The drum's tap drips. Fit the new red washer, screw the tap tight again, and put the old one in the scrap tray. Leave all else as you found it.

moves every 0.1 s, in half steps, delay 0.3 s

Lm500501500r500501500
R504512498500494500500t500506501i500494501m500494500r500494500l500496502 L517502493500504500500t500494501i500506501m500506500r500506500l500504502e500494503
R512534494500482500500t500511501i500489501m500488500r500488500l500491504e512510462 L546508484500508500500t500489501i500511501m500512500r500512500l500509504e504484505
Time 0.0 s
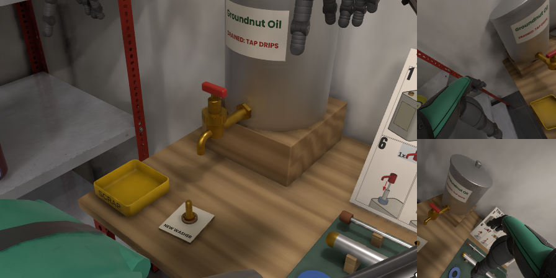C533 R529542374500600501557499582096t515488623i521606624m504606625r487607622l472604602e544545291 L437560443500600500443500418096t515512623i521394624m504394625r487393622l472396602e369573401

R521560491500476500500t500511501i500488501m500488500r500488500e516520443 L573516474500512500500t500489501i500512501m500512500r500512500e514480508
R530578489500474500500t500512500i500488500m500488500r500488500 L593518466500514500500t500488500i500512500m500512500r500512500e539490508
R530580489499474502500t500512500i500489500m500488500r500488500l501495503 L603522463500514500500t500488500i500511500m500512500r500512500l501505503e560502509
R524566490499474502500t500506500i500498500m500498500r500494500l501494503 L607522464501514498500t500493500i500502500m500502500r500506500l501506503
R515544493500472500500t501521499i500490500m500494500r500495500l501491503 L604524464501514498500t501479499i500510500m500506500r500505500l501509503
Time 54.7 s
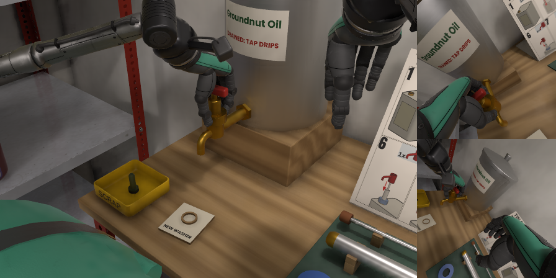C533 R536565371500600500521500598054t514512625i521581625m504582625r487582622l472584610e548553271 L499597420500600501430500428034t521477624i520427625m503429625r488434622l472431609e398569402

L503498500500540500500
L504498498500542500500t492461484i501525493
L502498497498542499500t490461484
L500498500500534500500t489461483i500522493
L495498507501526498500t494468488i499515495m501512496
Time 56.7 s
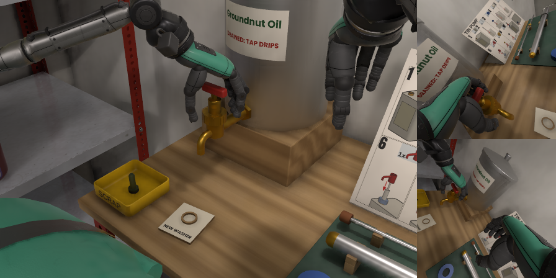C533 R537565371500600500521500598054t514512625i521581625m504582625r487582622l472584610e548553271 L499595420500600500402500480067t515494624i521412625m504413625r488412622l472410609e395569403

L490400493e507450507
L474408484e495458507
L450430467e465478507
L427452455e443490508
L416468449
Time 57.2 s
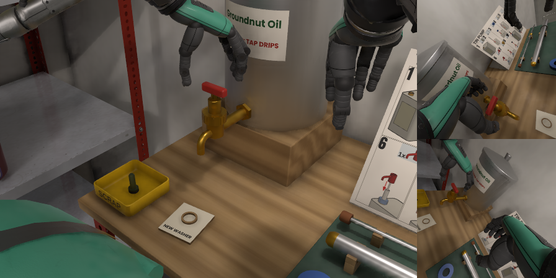C533 R537565371500600500521500598054t514512625i521581625m504582625r487582622l472584610e548553271 L497574418500600500402500480075t515498624i521408625m504408625r488408622l473408608e396559404

L418476449
L431484455
L447488467
L473494483
hold
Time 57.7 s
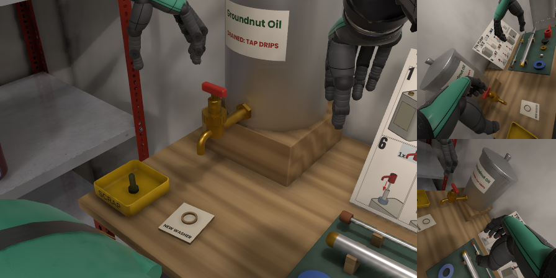C533 R537565371500600500521500598054t514512625i521581625m504582625r487582622l472584610e548553271 L477565406501600501402501479075t515498624i521408625m504408625r488408622l473408608e379558406

hold
hold
hold
hold
hold
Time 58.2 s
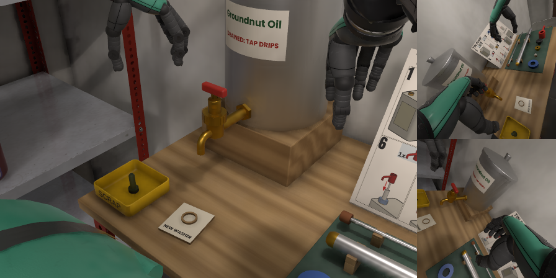C533 R537565371500600500521500598054t514512625i521581625m504582625r487582622l472584610e548553271 L474564404500600500402500480075t515498624i521408625m504408625r488408622l473408608e377558405

hold
hold
hold
hold
hold
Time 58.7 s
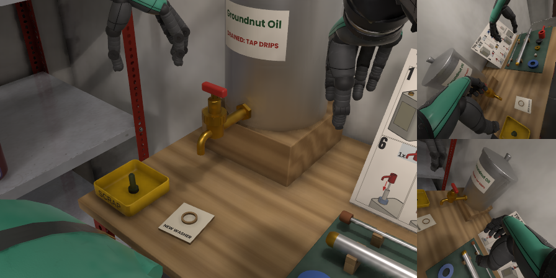C533 R537565371500600500521500598054t514512625i521581625m504582625r487582622l472584610e548553271 L474564404500600500402500480075t515498624i521408625m504408625r488408622l473408608e377558405

hold
hold
hold
hold
hold
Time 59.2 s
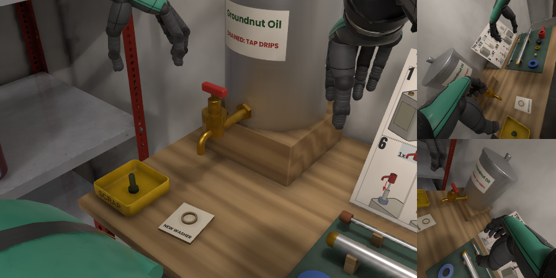C533 R537565371500600500521500598054t514512625i521581625m504582625r487582622l472584610e548553271 L474564404500600500402500480075t515498624i521408625m504408625r488408622l473408608e377558405

done
